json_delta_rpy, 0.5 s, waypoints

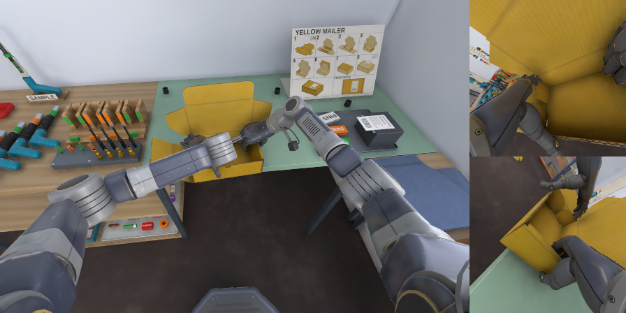R 640 -91 782, 27 7 -96, -13 99 4, 26, tips 15 26 124, 21 67 125, 4 67 125, -13 65 121, -27 67 109. L 559 76 819, 8 6 -99, -84 -53 -10, 96, tips 15 37 105, 21 -130 107, 4 -131 108, -13 -131 104, -31 -125 83. Base. Camera 109 -4 1399, 62 -3 -78, -4 -100 0

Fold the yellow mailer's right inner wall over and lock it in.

{"right": {"position": {"x": 0.8, "y": -2.0, "z": 0.3}, "rotation": {"roll": 0.1, "pitch": 0.0, "yaw": 0.0}, "grip": 0.00, "thumb": {"thumb_x": 3.6, "thumb_y": 33.7, "thumb_z": -12.9}, "index": {"index_x": -0.3, "index_y": -20.5, "index_z": -5.9}, "middle": {"middle_x": 0.6, "middle_y": -11.3, "middle_z": -3.3}, "ring": {"ring_x": 0.0, "ring_y": -4.9, "ring_z": 0.0}, "little": {"little_x": 0.2, "little_y": -3.3, "little_z": 0.0}}, "left": {"position": {"x": -0.4, "y": -0.7, "z": -2.8}, "rotation": {"roll": -0.4, "pitch": 0.7, "yaw": -0.1}, "thumb": {"thumb_x": 0.6, "thumb_y": -1.1, "thumb_z": 0.9}, "middle": {"middle_x": 0.1, "middle_y": 4.5, "middle_z": 2.0}, "ring": {"ring_x": 0.1, "ring_y": -0.6, "ring_z": -0.3}, "little": {"little_x": 0.4, "little_y": -0.2, "little_z": 0.0}}, "base": {"forward": 0.4, "left": -0.1, "turn_left": 0.0}}
